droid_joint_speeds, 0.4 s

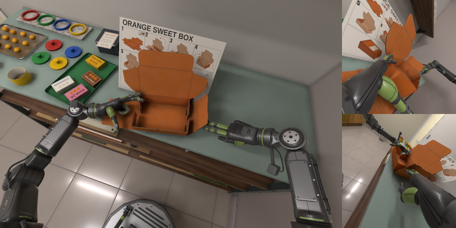R joints 92 25 -90 49 136 -75 -74, 594 -100 917, 0 18 -98, -3 98 18, 59, tips 24 76 101, 23 142 99, 6 158 96, -9 38 59, -21 38 54. L joints 16 51 -7 83 138 -58 -6, 496 280 910, -6 -99 -12, -98 8 -19, 96, tips 17 31 114, 28 -143 96, 21 -128 120, -10 -37 59, -21 -38 54. Torso joints 310. Base. Camera 299 24 1510, 43 18 -89, 49 -87 6

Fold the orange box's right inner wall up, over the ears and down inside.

[0.06, 0.17, -0.02, 0.47, -0.09, 0.19, 0.26, 0.43, 0.000, 0.000, 0.000, 0.008, 0.003, -0.004, -0.010, -0.033, 0.040, 0.000, 0.000, 0.000, 0.000, 0.000, 0.000, 0.00, 0.00, 0.00, 0.00, 0.00, 0.00, 0.00, 0.00, 0.000, 0.000, 0.000, 0.000, 0.000, 0.000, -0.001, -0.019, -0.016, 0.000, 0.000, 0.000, 0.000, 0.000, 0.000, 0.000, 0.000, 0.000, 0.000]
